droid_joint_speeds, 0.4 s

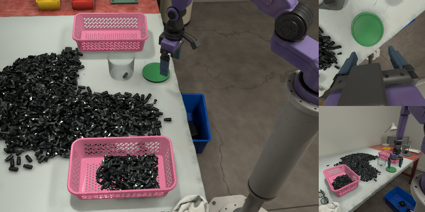R joints 59 -16 56 111 1 13 -10, 325 -346 66, 1 0 -100, -56 -83 0, 94. Camera 545 583 901, -14 -65 -75, -99 14 6

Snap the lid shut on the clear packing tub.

[-0.02, 0.01, 0.17, -0.11, 0.01, -0.06, 0.01, 0.00]
